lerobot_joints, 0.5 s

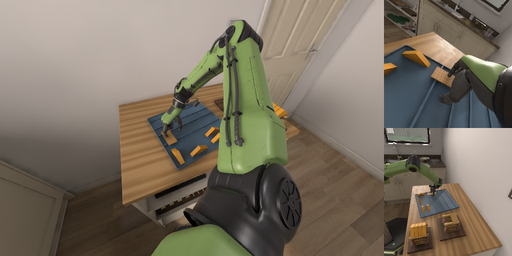R joints -47 127 91 49 73, 440 -348 30, -11 5 -99, 32 95 2, 37, tips 15 11 124, 16 83 125, 6 43 74, -10 40 66. Torso joints 637. Base. Head -52 46. Camera 99 -63 514, 43 -55 -72, -79 -61 0
{"j1.pos": -47.1, "j2.pos": 126.7, "j3.pos": 90.9, "j4.pos": 49.0, "j5.pos": 72.9, "grip.pos": 38, "thumb_x.pos": 14.6, "thumb_y.pos": 11.0, "thumb_z.pos": 124.3, "index_x.pos": 15.7, "index_y.pos": 82.5, "index_z.pos": 125.3, "middle_x.pos": 6.4, "middle_y.pos": 43.4, "middle_z.pos": 73.7, "ring_x.pos": -10.0, "ring_y.pos": 40.3, "ring_z.pos": 65.7, "t1.pos": 637.5, "forward.pos": 0.0, "left.pos": 0.0, "turn_left.pos": 0.0, "pan.pos": -52.1, "tilt.pos": 46.2}

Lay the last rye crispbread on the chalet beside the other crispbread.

{"j1.pos": -43.8, "j2.pos": 129.4, "j3.pos": 96.0, "j4.pos": 43.8, "j5.pos": 75.4, "grip.pos": 38, "thumb_x.pos": 14.6, "thumb_y.pos": 11.6, "thumb_z.pos": 124.3, "index_x.pos": 15.1, "index_y.pos": 82.0, "index_z.pos": 125.3, "middle_x.pos": 6.4, "middle_y.pos": 44.0, "middle_z.pos": 73.8, "ring_x.pos": -10.0, "ring_y.pos": 40.4, "ring_z.pos": 65.8, "t1.pos": 637.8, "forward.pos": 0.0, "left.pos": 0.0, "turn_left.pos": 0.0, "pan.pos": -52.0, "tilt.pos": 46.2}
